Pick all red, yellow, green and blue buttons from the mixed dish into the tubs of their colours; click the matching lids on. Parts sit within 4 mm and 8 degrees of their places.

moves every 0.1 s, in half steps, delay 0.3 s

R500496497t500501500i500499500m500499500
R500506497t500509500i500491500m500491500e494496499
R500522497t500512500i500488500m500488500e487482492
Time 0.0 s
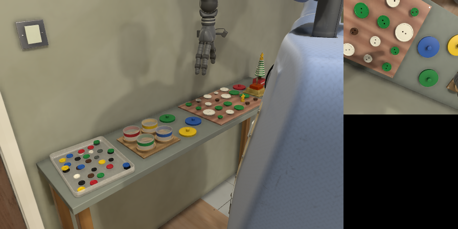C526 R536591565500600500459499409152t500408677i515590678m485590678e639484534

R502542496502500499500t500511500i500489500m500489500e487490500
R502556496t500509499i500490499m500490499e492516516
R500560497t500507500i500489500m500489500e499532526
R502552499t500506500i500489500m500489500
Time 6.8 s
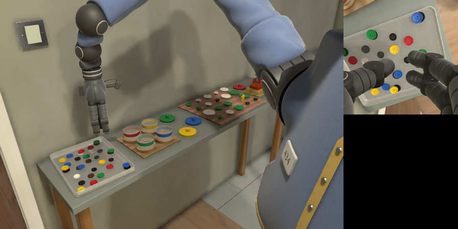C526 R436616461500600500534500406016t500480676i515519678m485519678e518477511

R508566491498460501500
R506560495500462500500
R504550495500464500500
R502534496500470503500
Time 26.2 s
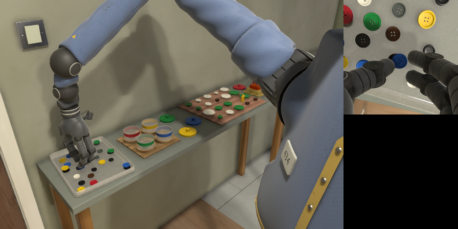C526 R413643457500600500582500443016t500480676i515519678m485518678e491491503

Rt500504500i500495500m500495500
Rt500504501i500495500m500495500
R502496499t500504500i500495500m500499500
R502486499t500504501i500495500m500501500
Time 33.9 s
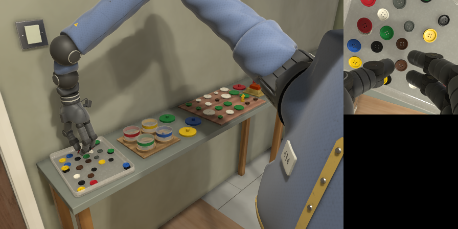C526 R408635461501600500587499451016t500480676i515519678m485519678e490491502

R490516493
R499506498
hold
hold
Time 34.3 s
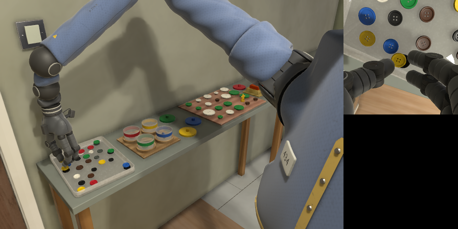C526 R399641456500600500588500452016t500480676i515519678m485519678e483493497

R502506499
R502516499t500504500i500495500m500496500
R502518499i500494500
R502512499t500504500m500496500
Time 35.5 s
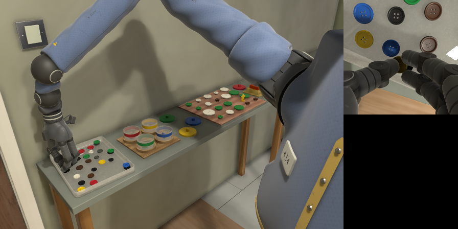C526 R398646456500600500588500452002t500487677i515511678m485511678e481495497

R509462506
hold
R502498499t500503499i500497499
Rm500498499
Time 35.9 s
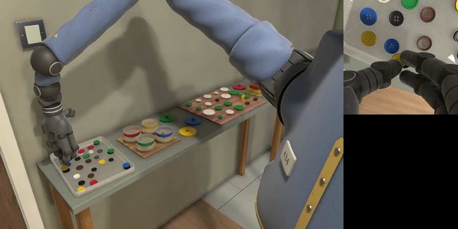C526 R399638457499600500587501452000t500491675i515507677m485508677e485492498

Rt500501500i500498500m500499500
Rt500498501i500501501m500502501
hold
R502496499i500499500m500501500
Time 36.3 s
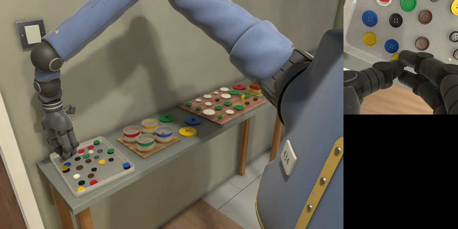C526 R400637457500600500588500452000t500493674i515506677m485507676e486492499

Rt500503499i500497499m500498499
Rt500505498i500496498m500496498
R503496498m500496499
Rt500502499i500498499m500499500
R499500496t500500499i500499500m500500501
R494508492t500495501i500505501m500505501
R493518490t500490501i500511501m500510501
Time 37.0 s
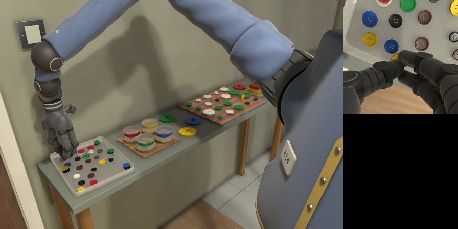C526 R400637457500600500588500452000t500493675i515505677m485507676e486492499

R497524492t500489502i500513501m500511501
R499520496
R502508499
Rt500498500
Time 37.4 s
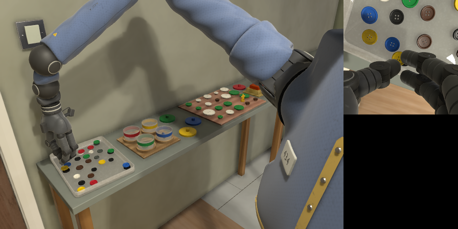C526 R399640456500600500588500452003t500486676i515511678m485512677e484493497

hold
hold
R502506496
R502516496t500504500i500496500m500496500
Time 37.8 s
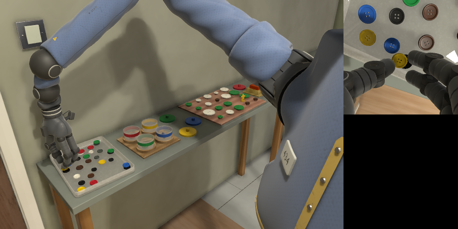C526 R398642456500600500588500452016t500480677i515519678m485518678e482494497

R502520496i500495500m500495500
R502514499t500505500i500495500m500495500
R502504499t500505500i500495500m500495500
Rt500504500i500495500m500495500
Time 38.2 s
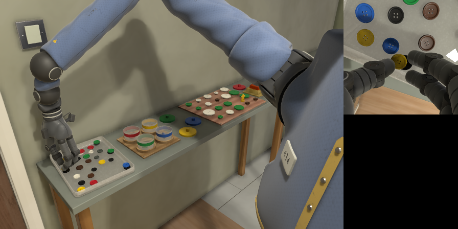C526 R399644455500600500588500452013t500482676i515517678m485517678e482495497

Rt500505500i500495500m500495500
Rt500505500i500495500m500495500
Rt500501500i500499500m500499500
R502496499t500502499i500497499m500498499
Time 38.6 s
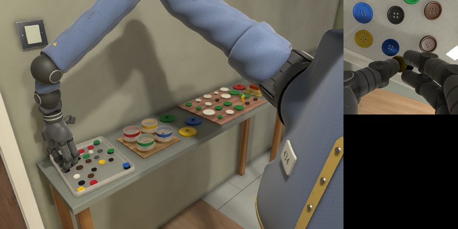C526 R398646456500600500588500452002t500487676i515512678m485511678e481496497

R502486499t500503498i500496498m500497498
R503472498
R508454501t500504499i500496499m500496499
R512446506t500504499i500497499m500497499
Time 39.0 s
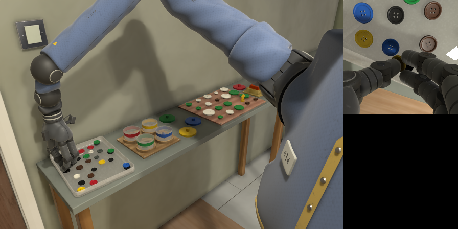C526 R398646456500600500588500452000t500489676i515510678m485509678e481496497

R510462507i500497499m500497499
R506484501t500505498i500496499m500496499
hold
Rt500505498m500496499
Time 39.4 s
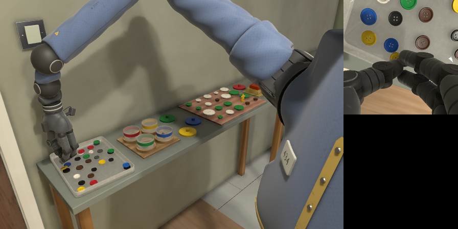C526 R400637457499600500587501452000t500492675i515506677m485506677e486491498

R502496499t500503499i500498499m500497499
Rt500501500i500499500m500499500
R501490502t500499500i500501500m500501500
R495482506t500495500i500506500m500506500
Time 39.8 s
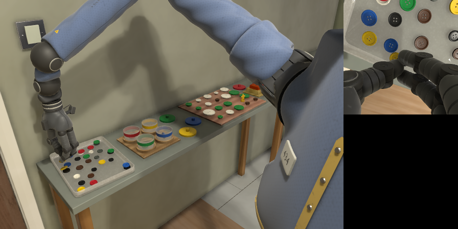C526 R400637457500600500588500452000t500493675i515506677m485505677e486491498

R486480521500504500500t500490501i500511501m500511501
R473490540500512500500t500489501i500512501m500512501
R467508549500516500500
R469528545500518500500i500504500m500504500
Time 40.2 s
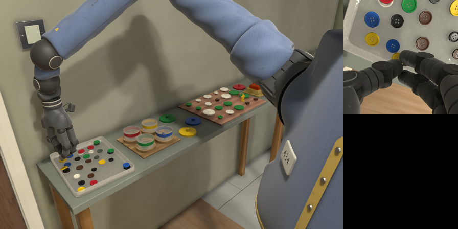C526 R399635458499600500587500451000t500490676i515508677m485508677e486490498

R480534530500514500500
R492530513501508502500
R500518503
hold
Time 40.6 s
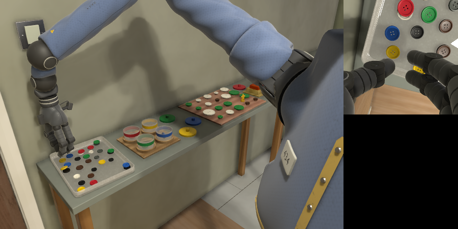C526 R392639468500600499581499441015t500480677i515518678m485518678e483495499

hold
hold
R499512498
R497524500e483528500
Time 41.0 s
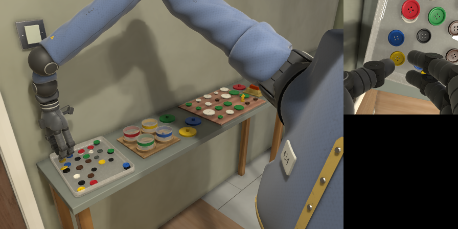C526 R392642469499600500580500440015t500480677i515518678m485518678e483497499

R497520500
hold
hold
hold
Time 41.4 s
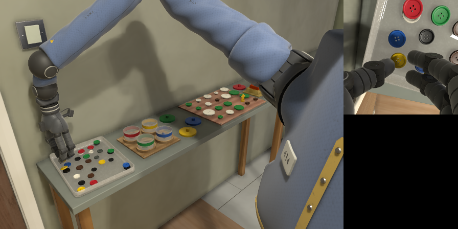C526 R391646469500600500580500440015t500480677i515518678m485518678e481498499

hold
R502500499
R502502499
R502502499
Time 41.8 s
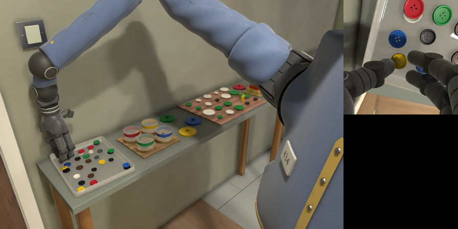C526 R391646469499600500580501440015t500480677i515518678m485518678e481499499

R502500499
R502500499
R502502499
hold
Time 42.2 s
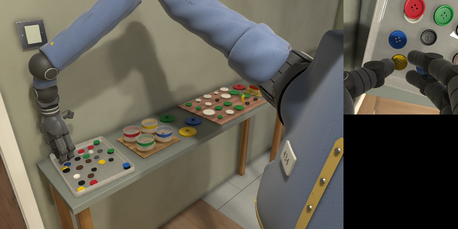C526 R391647469499600500580500440015t500480677i515518678m485518678e481500499

R502502496
R502496499t500499500
R502496499
hold
hold
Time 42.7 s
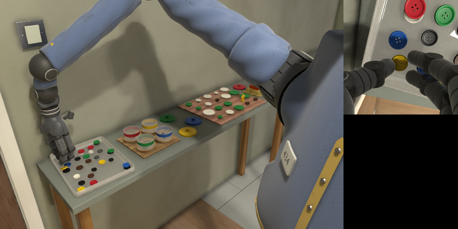C526 R391647469499600500580501440015t500481676i515518678m485518678e480500499

hold
Rt500499501
hold
R503494498
R504494499500500497500t500505500i500495500m500495500
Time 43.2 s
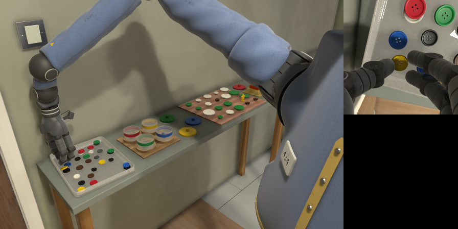C526 R391647469499600500580501440015t500480676i515518678m485518678e481500499

hold
R502496499t500506500i500495500m500495500
Rt500506500i500495500m500495500
Rt500505500i500498500m500495500
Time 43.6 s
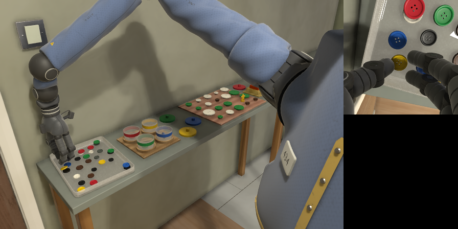C526 R391647469500600500580500440015t500480677i515518678m485518678e480500499

Rt500506500i500500499m500499500
Rt500502499i500498499m500498499
Rt500503498i500496498m500497498
Rt500505497i500493498m500494498
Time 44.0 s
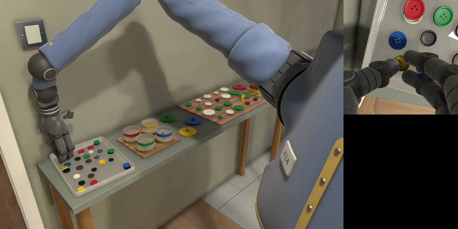C526 R391647469501600500580500440003t500487677i515513679m485512679e480500499

Rt500506497m500494498
hold
hold
hold
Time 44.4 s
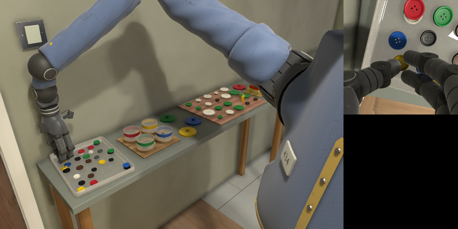C526 R391647469501600500580500440000t500489676i515512678m485511678e480500499

hold
R502490499
R502478499
R500460497
R502442496
R503444498
R502466499
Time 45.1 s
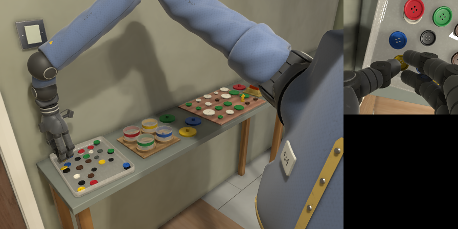C526 R391644469501600500580500440000t500489676i515512678m485511678e481498499

hold
hold
hold
hold
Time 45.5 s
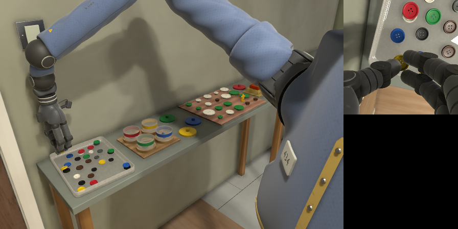C526 R391636469500600500580500440000t500489676i515512678m485511678e484494498

R519482508
R535470524t500505498i500495498m500496498
R557470543498498501500
R573478555500496500500t500504498
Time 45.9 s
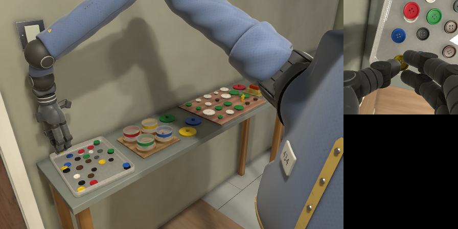C526 R391636469501600500580500440000t500489676i515512678m485511678e484494498

R586486566500494500500m500497498
R589488566500494500500i500496498
R593492568502496499500m500497499e585516564
R593494568500496497500
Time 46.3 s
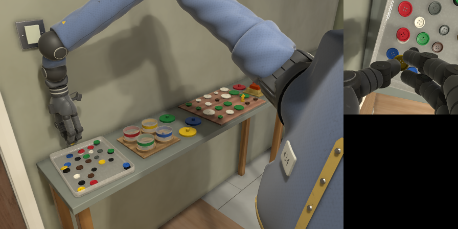C526 R403631479500600500581500442000t500489676i515512678m485511678e500491510

R591498569500494497500
R590498568502494499500
R586496566502494499500t500504498
R582496564
